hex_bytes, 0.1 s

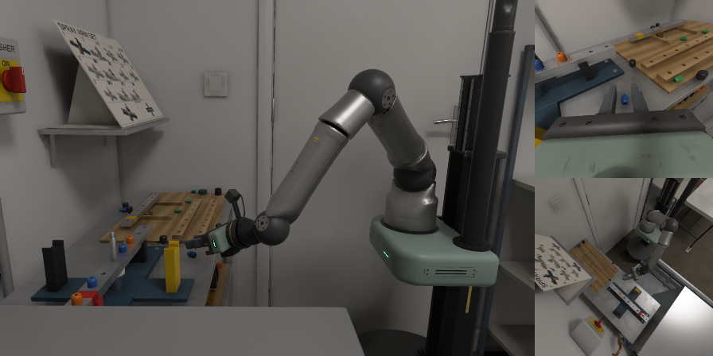R -170 359 857, -82 35 45, 48 0 88, 25. Base. Camera 403, 0 23 97, 100 -1 0

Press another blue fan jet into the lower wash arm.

7B180381C80281F805C63800800800
